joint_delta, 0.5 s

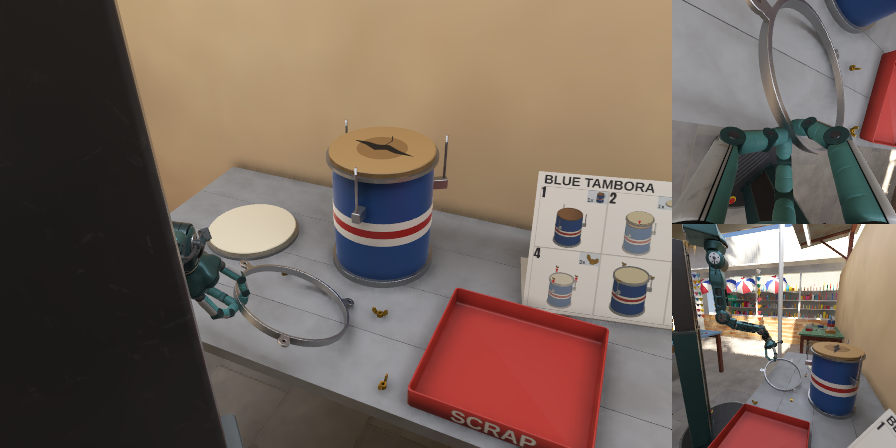R joints 21 -4 82 10 -45 112, 385 -174 112, 2 -50 -86, -84 -47 26, 1, tips 0 -4 145, 13 8 152, -7 4 146. Torso joints 827. Base. Camera -455 -109 831, 79 -27 -55, -35 -94 -4

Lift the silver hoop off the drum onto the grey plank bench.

R427591136229808744525t500517488i463479464m529483474 B500500500
